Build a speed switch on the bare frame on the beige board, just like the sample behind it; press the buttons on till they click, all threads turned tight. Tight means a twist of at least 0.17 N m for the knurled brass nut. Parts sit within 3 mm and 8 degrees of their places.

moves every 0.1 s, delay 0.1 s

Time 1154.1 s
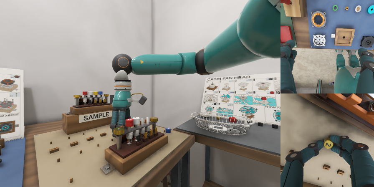C501 R485535338501600499476500403015t500484645i512516647m488516646e559472345 L392470231500600501570499572126t500575645i512426647m488426647e391436160 E454501

Rt500495500i500506500m500505500
Ri500503500m500503500
hold
hold
R500497500
R500491500500499500500
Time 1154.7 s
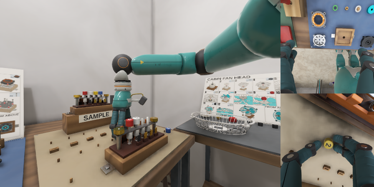C501 R485535338501600499476500403024t500479645i512520647m488520646e559472345 L392470231500600501570499572126t500575645i512426647m488426647e391436160 E454501

R500488500500493500500
R500490500501480500500
R501494500501469500500
R501496501500464500500e502496500
R500497501500462500500e501497500
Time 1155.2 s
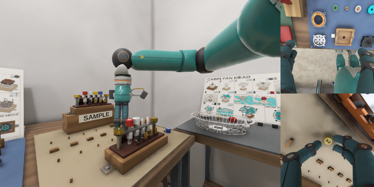C501 R486530338500600500509500400024t500479645i512520647m488520646e559470345 L392470231500600501570499572126t500575645i512426647m488426647e391436160 E454501

R500497500500462500500
R499496500500462500500
R500498500500461500500
R500496500500461500500
R500496499500462500500
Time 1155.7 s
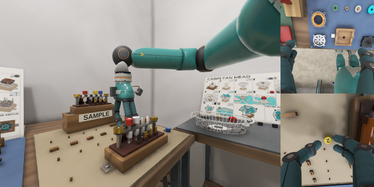C501 R485528338500600500577500436024t500479645i512520647m488520646e560469345 L392470231500600501570499572126t500575645i512426647m488426647e391436160 E454501

R500496499500462500500e500497500
R500496500501462500500e500494499
R500496500501462500500e500497500 Le500498499
R500496500500461500500
R501499499500461499500
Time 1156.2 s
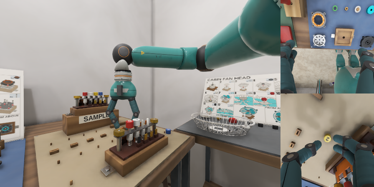C501 R486527338500600500600500503024t500479645i512520647m488520646e559469345 L392471231500600501570499572126t500575645i512426647m488426647e391437160 E454501

R499494500501462500500
R500497499500462500500
R500497500500462500500
R500497500500464500500
R500497499500469500500
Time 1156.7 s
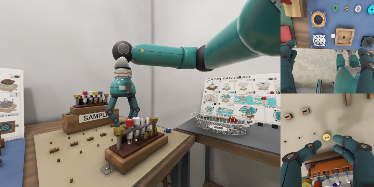C501 R485525338500600500579500562024t500479645i512520647m488520646e559469345 L392470231500600501570499572126t500575645i512426647m488426647e391436160 E454501

R500497499500475500500
R500498500500480500500
R500499500500485500500
R500501499500488500500e500498500
R499502499500491500500
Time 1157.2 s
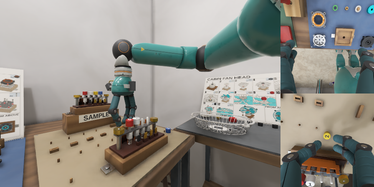C501 R485524338500600500547500588024t500479645i512520647m488520646e559468345 L392470231500600501570499572126t500575645i512426647m488426647e391436160 E454501

R500502500500495500500
R500501500
hold
hold
R500506499500498500500
R499513499500496500500
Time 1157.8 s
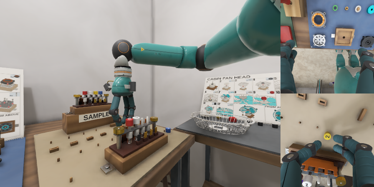C501 R485524337500600500542500591024t500479645i512520647m488520646e559469345 L392470231500600501570499572126t500575645i512426647m488426647e391436160 E454501

R499519499500496500500
R499521500500497500500
R500518500500498500500
R500512500
R500506500
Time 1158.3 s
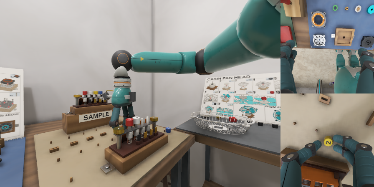C501 R485533337500600500537500593024t500479645i512520647m488520646e559472345 L392470231500600501570499572126t500575645i512426647m488426647e391436160 E454501

hold
hold
Rt500504500i500496500m500497500
Rt500505500i500495500m500496500
Ri500495500
Rt500505500i500495500m500496500
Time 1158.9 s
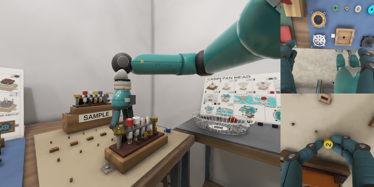C501 R485535337500600500537500593017t500483645i512517647m488518646e559473345 L392470231500600501570499572126t500575645i512426647m488426647e391436160 E454501

Rt500505500i500495500m500496500
Rt500505500i500495500m500496500
Rt500501499i500498499m500501500
Rt500508496i500493497m500495498
R500499500t500516492i500487494m500489495
R500494500500502500500m500488495
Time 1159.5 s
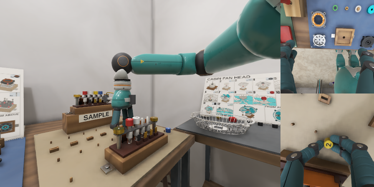C501 R485535337500600500537500593012t500486645i512514647m488515646e559473345 L392470231500600501570499572126t500575645i512426647m488426647e391436160 E454501

R500487500500506500500t500513494i500488495m500489496
R501482500500517500500t500514494m500489496
R501479499500527500500i500487495
R502476498500533500500m500488496
R505476496500536500500t500516493i500486494m500487495e503485498
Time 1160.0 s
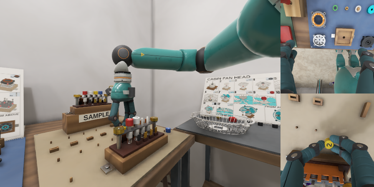C501 R485527337500600500558500582009t500488645i512513646m488514646e559470345 L392470231500600501570499572126t500575645i512426647m488426647e391436160 E454501

R509478493500537500500t500518491i500484493m500486494
R512480490499537500500t500519490i500483492m500485493
R514483488499537500500i500483493
R515485487500537500500t500519491m500485494
R516487486500537499500
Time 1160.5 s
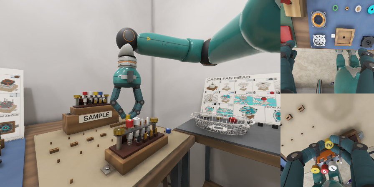C501 R491516332500600500598500520008t500488644i512513646m488514646e565462343 L392471231500600501570499572126t500575645i512426647m488426647e391436160 E454501

R517489486499537499500
R518491486499536500500
R517493486500534500500
R512499489500526500500
R507504493500517500500
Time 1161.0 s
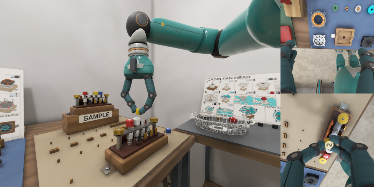C501 R499511325500600500592500461008t500488644i512513646m488514646e572457340 L392471231500600501570499572126t500575645i512426647m488426647e391436160 E454501

R504505497499509500500
hold
hold
Rt500518491i500484493
R499500500500500499500
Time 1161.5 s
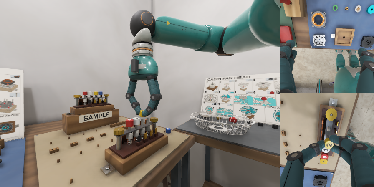C501 R501512323500600500585500447008t500488644i512513646m488514646e574456339 L392470231500600501570499572126t500575645i512426647m488426647e391436160 E454501

R498502501499500496500
R497504502499500494500
R498505501499500495500
R499504500
R500504500500500499500
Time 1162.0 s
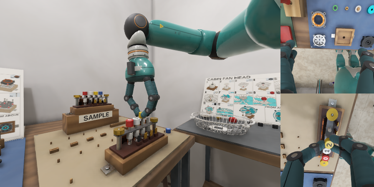C501 R501513324507600499584494447008t500488644i512513646m488514646e569459341 L392471231500600501570499572126t500575645i512426647m488426647e391436160 E454501

R500505500
R500505500
R500504500
R500504500
R500504500
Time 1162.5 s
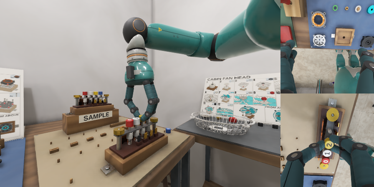C501 R501516324507600499584493447008t500488644i512513646m488514646e569460341 L392471231500600501570499572126t500575645i512426647m488426647e391436160 E454501

R500504500
R500505500
hold
R501504500
R501502500
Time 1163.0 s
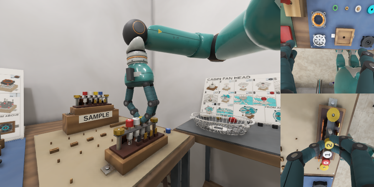C501 R501517324507600499584493447008t500488644i512513646m488514646e569461342 L392471231500600501570499572126t500575645i512426647m488426647e391436160 E454501

R500500500
R500498500
R500497500
R500497500
hold
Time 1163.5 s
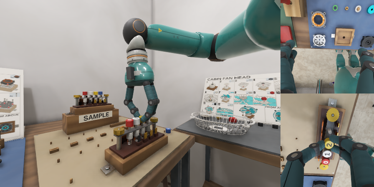C501 R501516324508600498584493447008t500488644i512513646m488514646e569460341 L392470231500600501570499572126t500575645i512426647m488426647e391436160 E454501

hold
R500500500
hold
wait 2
Rt500514494i500487495m500487495
Rt500506498i500495498m500495498
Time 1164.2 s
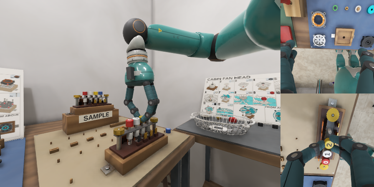C501 R501516324507600499584493447008t500488644i512513646m488514646e569460341 L392470231500600501570499572126t500575645i512426647m488426647e391436160 E454501

Rt500499500i500501500m500501500
Rt500498500i500502500m500502500
Rt500497500i500503500m500503500
Rt500497500i500504500m500504500
Rt500495500i500506500m500505500
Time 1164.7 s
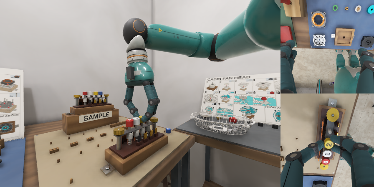C501 R501516324507600499584493447015t500484645i512515647m488517646e569460341 L392471231500600501570499572126t500575645i512426647m488426647e391436160 E454501

Ri500504500
Rm500501500
Rt500498500
R500499500
R500493500
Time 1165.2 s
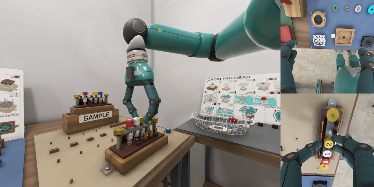C501 R501516324507600499584493447023t500479645i512520647m488520646e569460341 L392471231500600501570499572126t500575645i512426647m488426647e391436160 E454501

R502487501
R511487511501498501500
R521492522501497503500
R529500530501496504500
R532507534502495504500
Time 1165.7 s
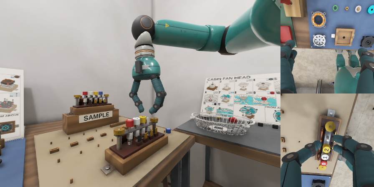C501 R508512332504600500586497450024t500479645i512520647m488520646e581453335 L392470231500600501570499572126t500575645i512426647m488426647e391436160 E454501

R533510535502495503500
R533511535502495503500
R531515533503495504500
R527519529503496504500
R518520518502497503500
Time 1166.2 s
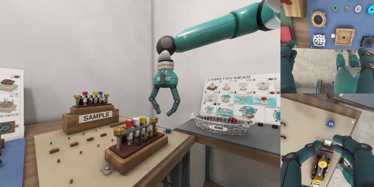C501 R524518348497600503590504457024t500479645i512520647m488520646e593443322 L392471231500600501570499572126t500575645i512426647m488426647e391436160 E454501

R509518508501498501500
R503511502501499500500
R500504501
hold
hold
R500506500e499505499 Le499506502
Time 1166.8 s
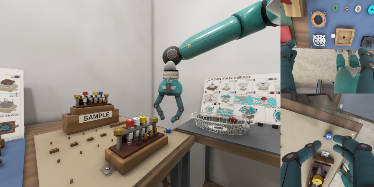C501 R528524352495600505591506459024t500479645i512520647m488520646e594441320 L392471231500600501570499572126t500575645i512426647m488426647e391436160 E454501

R500513500
R499518500
R499519501
R500519500
R500512500
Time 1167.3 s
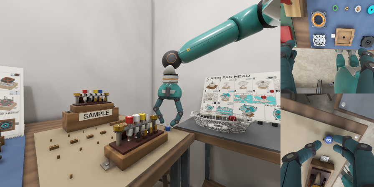C501 R527530352496600505591506459024t500479645i512520647m488520646e592443322 L392468231500600501570499572126t500575645i512426647m488426647e390436161 E454501

R500505500
hold
hold
Rt500504501i500495500m500496501
hold
Rt500505500i500495500m500496500
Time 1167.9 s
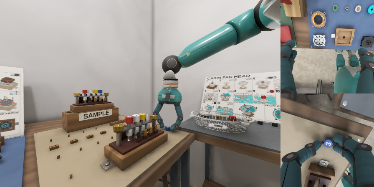C501 R527532352496600505591506459023t500480645i512519647m488519646e592443323 L392468231500600501570499572126t500575645i512426647m488426647e390436161 E454501

Rt500506500i500495500m500494500
Rt500506500i500495500m500494500
Rt500501500i500495500
Rt500505497i500496498m500497498
R500501500t500513494i500491496m500492496
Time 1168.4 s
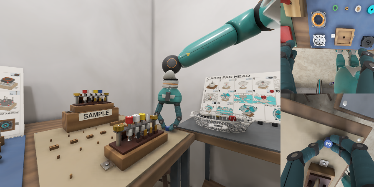C501 R527532352496600505591506459012t500484647i512513647m488514648e592443323 L392468231500600501570499572126t500575645i512426647m488426647e390436161 E454501

R500497500t500518492i500489495m500489495
R500490500i500489495m500489495
R499479499i500487495m500488495
R497468497500502500500
R492463490500504500500
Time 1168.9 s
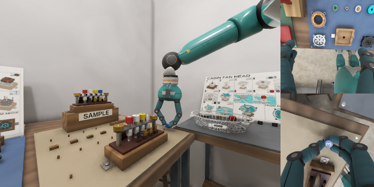C501 R527528352495600505591506459009t500487645i512513647m488513646e593442321 L392468231500600501570499572126t500575645i512426647m488426647e390436161 E454501

R483465480500504500500i500488495
R475472471500504500500
R470479467499505500500
R468484466499505500500
R469487466500504501500
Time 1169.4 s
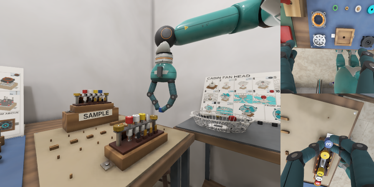C501 R517511341496600506588506452009t500487645i512513647m488513646e591442323 L392468231500600501570499572126t500575645i512426647m488426647e390436161 E454501

R474493472500504501500
R483502481
R491506490
hold
hold
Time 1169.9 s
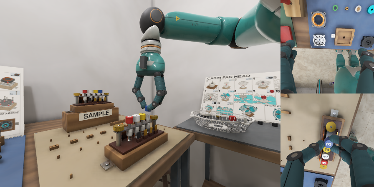C501 R505509328496600506585507448009t500487645i512513647m488513646e582452334 L392469231500600501570499572126t500575645i512426647m488426647e391436161 E454501

R500500500
hold
R500501500499500499500
R500504500498500498500
R499506500498500497500
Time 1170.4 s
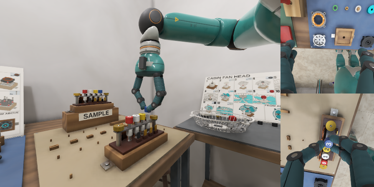C501 R505510328497600504585505448009t500487645i512513647m488513646e581453335 L392468231500600501570499572126t500575645i512426647m488426647e390436161 E454501

R499505500498500497500
R500504501e498498501
R500504500500500500500e500496499
R500504500e501501500
R500505500e500501500
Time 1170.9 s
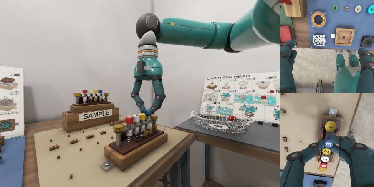C501 R505513328499600503585502448009t500487645i512513647m488513646e579455336 L392469231500600501570499572126t500575645i512426647m488426647e391436161 E454501

R500505500e500501500
R500504500
R500504500
R500504500
R500505500
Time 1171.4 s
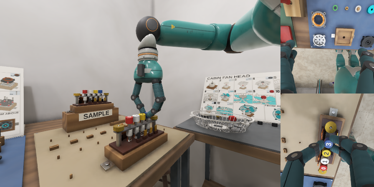C501 R505514328499600503585502448009t500487645i512513646m488513646e579455336 L392469231500600501570499572126t500575645i512426647m488426647e390436161 E454501

hold
hold
R500502500
R500499500
R500498500
R500497500
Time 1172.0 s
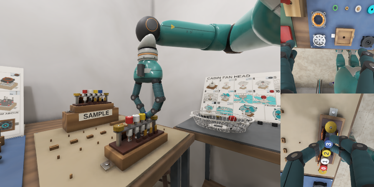C501 R505514328499600503585502448009t500487645i512513646m488513646e579455336 L392469231500600501570499572126t500575645i512426647m488426647e390436161 E454501

R500497500
hold
hold
R500500500
hold
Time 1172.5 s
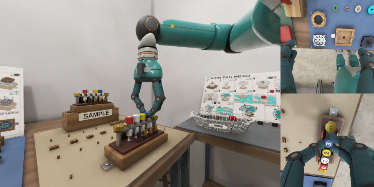C501 R505513328499600503585502448009t500487645i512513646m488513646e579455336 L392468231500600501570499572126t500575645i512426647m488426647e391436161 E454501

hold
hold
R500500500
hold
hold
hold
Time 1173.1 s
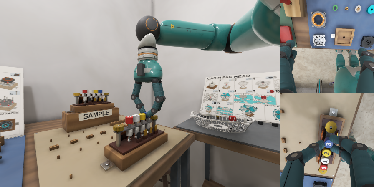C501 R505513328499600503585502448009t500487645i512513646m488513646e579455336 L392469231500600501570499572126t500575645i512426647m488426647e390436161 E454501

Rt500512495i500490496m500491496
Rt500504499i500497499m500497499
Rt500499500i500501500m500501500
Rt500498500i500502500m500502500
Rt500497500i500503500m500503500
Rt500496500i500504500m500504500
